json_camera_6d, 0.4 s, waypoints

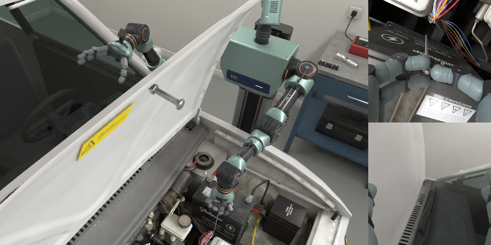R -263 -171 1014, -39 67 -63, -88 -47 5, 126, tips 0 -75 146, 12 74 147, -12 74 147. L 138 364 1301, -9 76 64, -98 -19 9, 0, tips 0 10 129, 12 -8 131, -12 -6 130. Camera 2059, 5 -73 -69
{"right": {"position": [-0.263, -0.171, 1.014], "rotation": [0.263, -0.579, -0.772, -0.882, -0.468, 0.050], "gripper": 0.126, "thumb": [0.000, -0.075, 0.146], "index": [0.012, 0.074, 0.147], "middle": [-0.012, 0.074, 0.147]}, "left": {"position": [0.138, 0.364, 1.301], "rotation": [-0.193, 0.618, -0.762, -0.977, -0.193, 0.091], "gripper": 0.000, "thumb": [0.000, 0.010, 0.129], "index": [0.012, -0.008, 0.131], "middle": [-0.012, -0.006, 0.130]}}

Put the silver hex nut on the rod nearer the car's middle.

{"right": {"position": [-0.263, -0.171, 1.014], "rotation": [0.262, -0.579, -0.772, -0.883, -0.467, 0.051], "gripper": 0.126, "thumb": [0.000, -0.075, 0.146], "index": [0.012, 0.074, 0.147], "middle": [-0.012, 0.074, 0.147]}, "left": {"position": [0.139, 0.362, 1.304], "rotation": [-0.881, 0.238, -0.408, -0.463, -0.603, 0.650], "gripper": 0.000, "thumb": [0.000, 0.009, 0.129], "index": [0.012, -0.007, 0.130], "middle": [-0.012, -0.006, 0.130]}}
